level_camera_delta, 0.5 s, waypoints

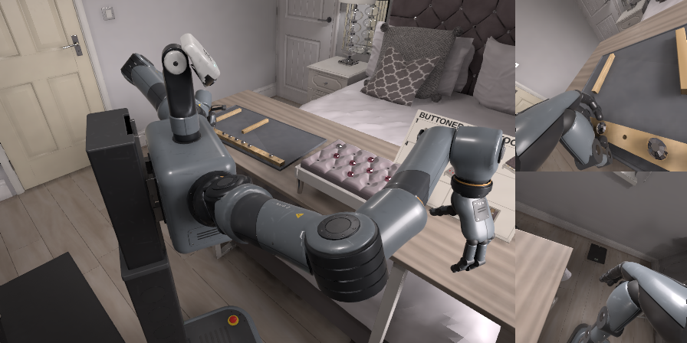R 406 524 513, -16 89 42, 34 45 -83, 96, tips 17 -13 122, 29 102 125, 6 107 124, -18 107 121. L -235 742 1461, 0 100 -1, 7 -1 -100, 15, tips 17 -24 107, 26 -68 109, 6 -44 75, -13 -40 67. Base. Camera 767, -1 56 83, 100 2 0

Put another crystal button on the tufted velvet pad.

R500500500t500500500i501503498m500500500r500500500 L500504500500500500493t500495501i500504500m500500500r500500500 B500500500
